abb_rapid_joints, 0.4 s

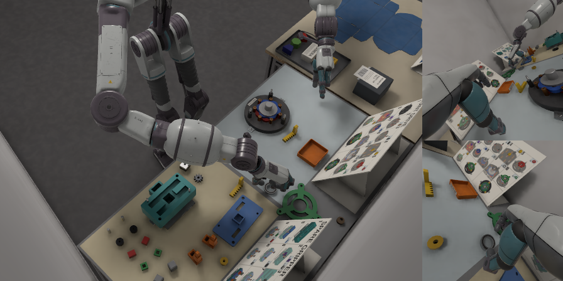R joints 71 42 -76 83 68 -44 1, 782 -162 882, 1 0 -100, 77 64 1, 32, tips 24 22 136, 24 94 138, 9 55 93. L joints 73 74 -93 113 62 0 9, 621 259 968, 37 -34 -87, -64 58 -50, 73, tips 21 6 153, 21 -122 154, 9 -54 93. Torso joints 553. Base. Camera 1150 -829 2249, -40 38 -83, 66 75 3
T_ROB_R: MoveAbsJ [70.6,42.0,-75.6,83.1,68.4,-43.8,0.5], vmax, fine, tool0;
T_ROB_R: g_MoveTo 32.4;
T_ROB_R: Set_thumb [23.7,21.7,136.3];
T_ROB_R: Set_index [23.9,94.4,138.3];
T_ROB_R: Set_middle [8.8,54.7,92.6];
T_ROB_L: MoveAbsJ [73.2,74.4,-92.7,112.6,62.2,0.5,9.0], vmax, fine, tool0;
T_ROB_L: g_MoveTo 73.2;
T_ROB_L: Set_thumb [21.3,5.6,152.9];
T_ROB_L: Set_index [20.9,-121.6,154.2];
T_ROB_L: Set_middle [8.6,-54.5,93.0];
Set_torso [552.7];
Set_base [0.0,0.0,0.0];

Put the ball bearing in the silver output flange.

T_ROB_R: MoveAbsJ [70.1,41.9,-75.5,82.9,68.3,-43.3,0.5], vmax, fine, tool0;
T_ROB_R: g_MoveTo 32.7;
T_ROB_R: Set_thumb [23.8,21.5,136.3];
T_ROB_R: Set_index [23.6,94.9,138.4];
T_ROB_R: Set_middle [8.8,54.7,92.7];
T_ROB_L: MoveAbsJ [73.3,74.4,-92.8,112.6,62.2,0.5,9.0], vmax, fine, tool0;
T_ROB_L: g_MoveTo 73.6;
T_ROB_L: Set_thumb [21.2,5.6,152.9];
T_ROB_L: Set_middle [8.6,-54.3,92.2];
Set_base [-0.2,0.0,0.0];
